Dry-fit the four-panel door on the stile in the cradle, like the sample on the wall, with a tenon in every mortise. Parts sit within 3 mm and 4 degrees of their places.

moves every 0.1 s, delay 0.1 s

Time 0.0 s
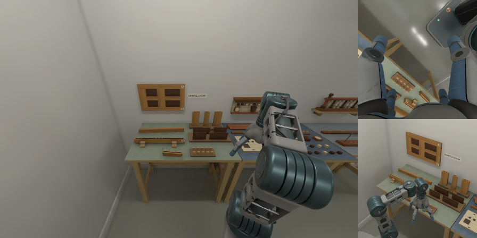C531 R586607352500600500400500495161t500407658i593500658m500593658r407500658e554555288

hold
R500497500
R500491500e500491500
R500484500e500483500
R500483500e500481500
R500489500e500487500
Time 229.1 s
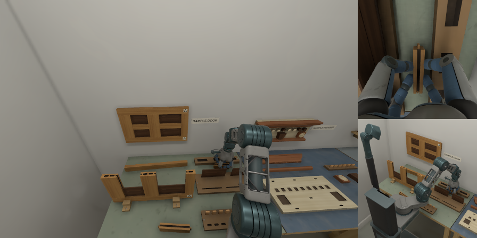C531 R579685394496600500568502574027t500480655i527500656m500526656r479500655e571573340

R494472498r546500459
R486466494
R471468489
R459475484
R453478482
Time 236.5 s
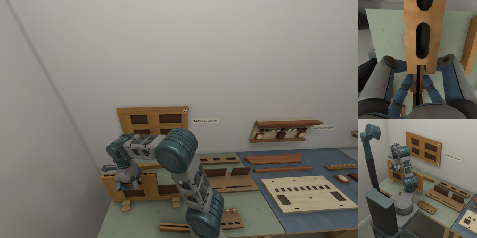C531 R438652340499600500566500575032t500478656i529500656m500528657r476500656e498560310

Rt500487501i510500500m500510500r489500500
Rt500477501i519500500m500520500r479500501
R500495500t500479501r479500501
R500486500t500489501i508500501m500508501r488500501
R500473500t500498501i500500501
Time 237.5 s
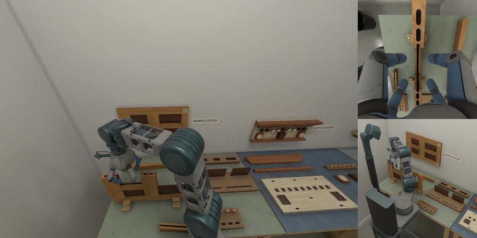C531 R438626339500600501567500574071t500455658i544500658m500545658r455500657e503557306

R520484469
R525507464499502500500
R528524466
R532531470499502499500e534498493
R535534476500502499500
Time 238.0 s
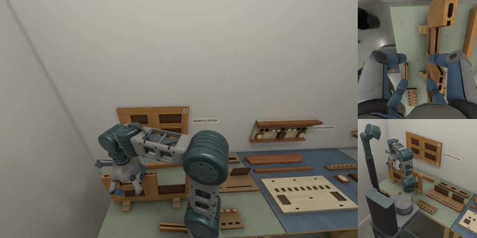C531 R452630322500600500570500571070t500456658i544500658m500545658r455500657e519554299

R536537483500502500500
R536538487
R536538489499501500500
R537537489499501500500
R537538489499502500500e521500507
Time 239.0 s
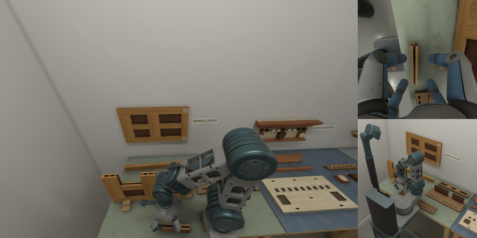C531 R490671308500600500574500567070t500456658i544500658m500545658r455500657e540554301

R515525495
R505517498
hold
R501501500
hold
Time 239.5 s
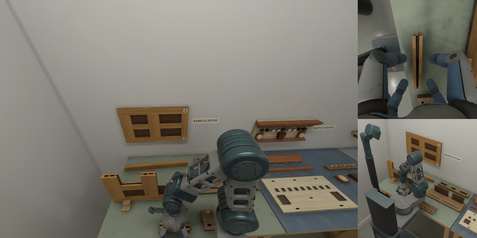C531 R494679307500600500574500567070t500456658i544500658m500545658r455500657e536555302

hold
R499506500500500502500t500506500i495500500m500495500r504500501
R498512499500500503500e495506498
R499515499t500506500i495500500m500495500r505500500e492508497
R500515500t500506500i495500500m500495500r506500500e490507499
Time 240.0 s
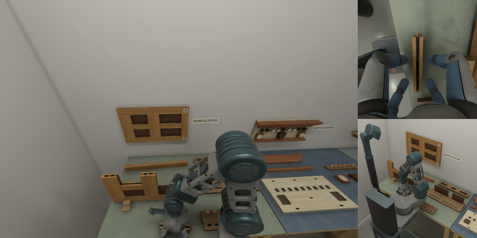C531 R494683306498600500574502567060t500461658i540500658m500540658r459500658e534557301

R500512500t500506500i495500500m500495500r506500500e492506500
R499508500t500506500i495500500m500495500r505500500
R500503500t500506500i495500500m500495500r506500500
Rt500506500i495500500m500495500r506500500
Rt500506500i495500500m500495500r506500500
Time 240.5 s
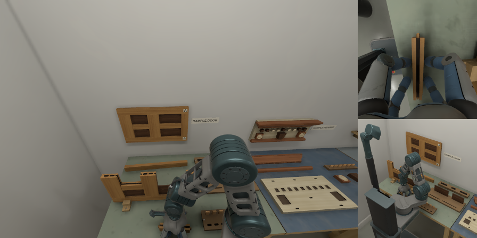C531 R494687306497600500574502567044t500470658i533500657m500533658r467500658e531559301

Rt500506500i495500500m500495500r506500500
Rt500506500i495500500m500495500r506500500
Rt500501500i495500500m500495500r506500500
Ri500500499m500499500r506500500
Rt500502499i498500499m500499499r501500499
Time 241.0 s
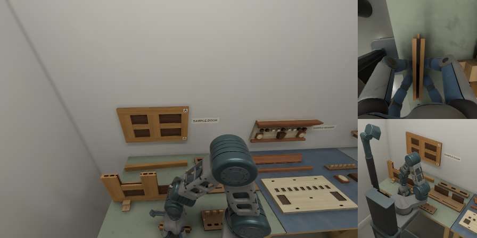C531 R494687307497600500574502567035t500474658i529500658m500529658r474500658e531559301

Rt500519491i475500488m500476488r523500488
Rt500532481i455500471m500456471r542500470
Rt500540471i445500453m500446453r552500453
Rt500538472m500447454r550500455
Rm500448455
R500499500t500537473r549500456
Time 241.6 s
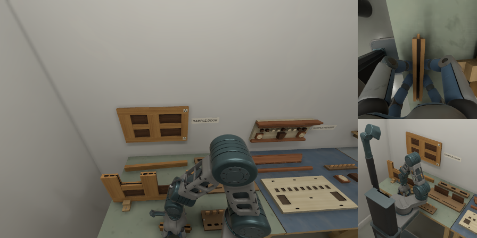C531 R494687306497600500574502567028t500479656i526500657m500525656r478500656e531559301

R500492500
R500483500e521496493
R500471500e532494490
R501462500500499500500
R499455502500498500500
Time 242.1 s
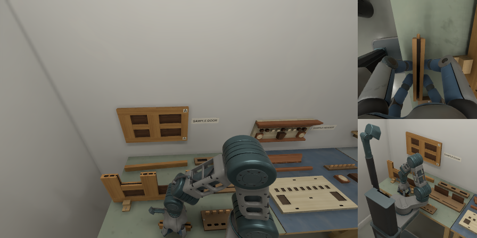C531 R494675307497600500574502567028t500479656i526500657m500525656r478500656e543557298

R498451505500498499500
R498450512500498499500
R497453520500498498500
R496456526
R495457529500499498500
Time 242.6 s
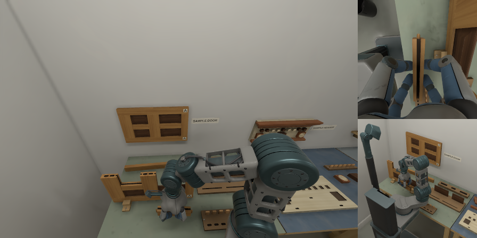C531 R493650314498600500572501570028t500479656i526500657m500525656r478500656e557554296

R495458531500498498500
R495459531
R495459531500498499500
R495458531
R495458531500498500500
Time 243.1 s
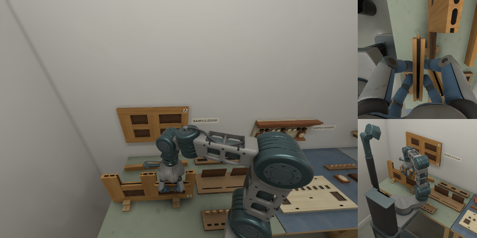C531 R491627331500600500569500572028t500479656i526500657m500525656r478500656e554554298

R495462530501498500500
R496477527501498500500t500537474m501448454
R496494521
R498509512500499499500
R499516504
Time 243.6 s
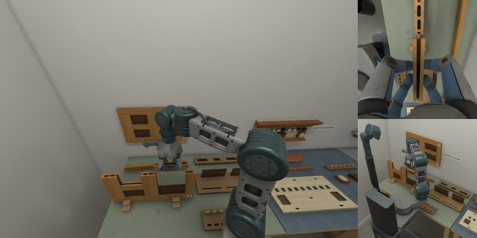C531 R489618343500600500567500574028t500479656i526500657m500525656r478500656e549555302

R500512500
R500504500
hold
hold
R499504500500499500500i447500453m501448454r549500457
R499508499500498500500m501448454
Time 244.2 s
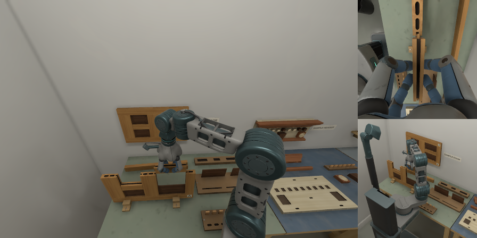C531 R489622343500600500567500574028t500479656i526500657m500525656r478500656e548555303

R499508499m501448454
R500505500m501448454
R499503500m502448454
R498501500t500536475m502448454
Rm502448454
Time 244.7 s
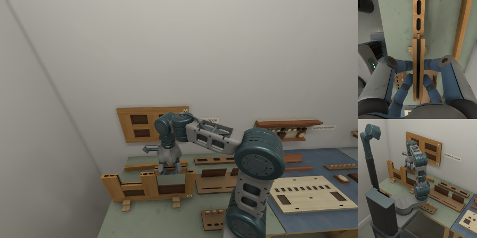C531 R489625343501600500566500575028t500479656i526500657m500525656r478500656e548555303

R500501500m502448454
R500503500m502448454
R500504500m502448454
R500503500i447500452m502448454
Rm502448454
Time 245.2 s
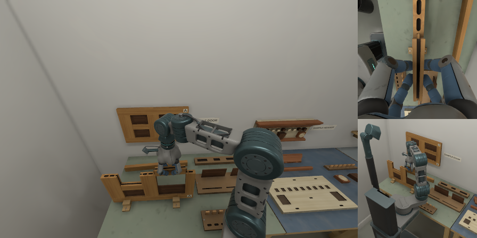C531 R488626343501600500566500575028t500479656i526500657m500525656r478500656e548555303

Rm502448454
Rm502448454
R500500500t501536475m502448454
R501504500t501536475m502448454
R502509500t501536475m502448454
R501514500t501536475m502448454
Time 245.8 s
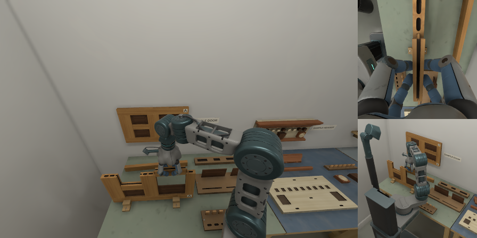C531 R489628343500600500566500575028t500479656i526500657m500525656r478500656e548555303

R500518500t501536475m502448453
R500527500t501536475m502448453
R500535500t501536475m502448453
R500538500t501536475m502448453
R500535500t501536475m502448453
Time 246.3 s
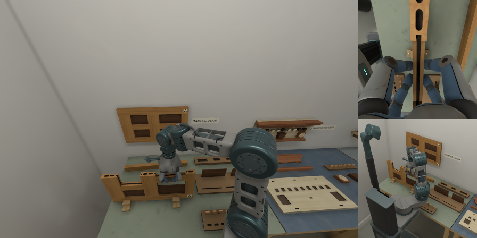C531 R489646343501600500566500575028t500479656i526500657m500525656r478500656e545556305

R500526500t501536475m502448453
R500517500t501536475m502448453
R500512500t501536475m502448453
R500509500t501536475m502448453
R500506500t501536475m502448453
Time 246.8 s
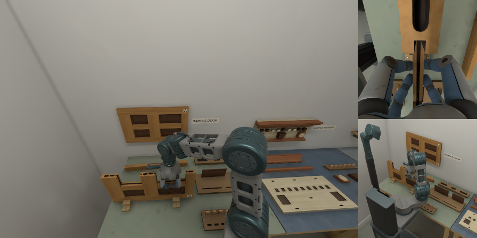C531 R489654343500600500566500575028t500479656i525500656m500525656r478500656e542557307

R501503500500500500500t501536475m502448453
Rt501536475m502448453
Rt501536475m502448453
Rt501528483i456500467m502457468r540500471
R500501500t500510495i483500492m501483492r515500492
R500500500t500499500i501500500m500501500r499500500
Rt500497500i503500500m500503500r497500500
Rt500496500i504500500m500505500r496500500
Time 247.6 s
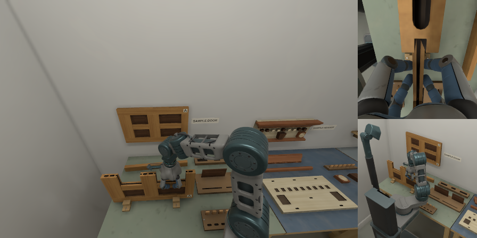C531 R489654343499600500566500575032t500477656i528500657m500527657r476500656e543557307

Rt500481500i517500500m500517500r482500500
R500499500t500476500i522500500m500522500r477500500
R500491500t500482500i516500500m500515500r482500500
R500483500t500494500i505500500m500504500r492500500
R500476500t500501501i498500500r499500501
